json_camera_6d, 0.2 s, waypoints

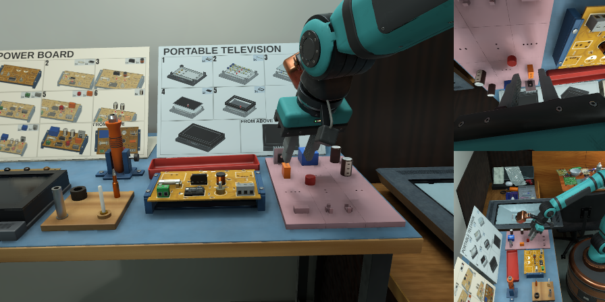R 131 5 624, -8 66 74, -98 9 -19, 32. Camera 283, -2 -94 -33
{"arm": {"position": [0.131, 0.005, 0.624], "rotation": [0.188, 0.742, -0.643, -0.979, 0.085, -0.187], "gripper": 0.032}}

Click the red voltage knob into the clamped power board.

{"arm": {"position": [0.160, 0.019, 0.648], "rotation": [0.235, 0.740, -0.630, -0.966, 0.108, -0.233], "gripper": 0.032}}
